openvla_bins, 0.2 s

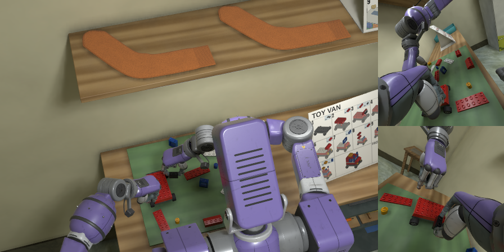R -54 165 1712, -2 59 81, -100 -2 -1, 15, tips 15 26 124, 16 67 125, 7 44 63, -10 42 56. L -121 248 1648, 9 54 84, -80 54 -26, 0, tips 21 -44 80, 18 -47 124, 6 -44 74, -10 -40 66. Base. Camera 2361, 0 -59 -81

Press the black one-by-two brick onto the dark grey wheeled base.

107 118 134 127 113 107 0 128 128 128 128 128 128 128 128 128 128 128 128 139 116 142 135 151 137 0 128 128 128 128 128 128 128 128 128 128 128 128 128 128 128
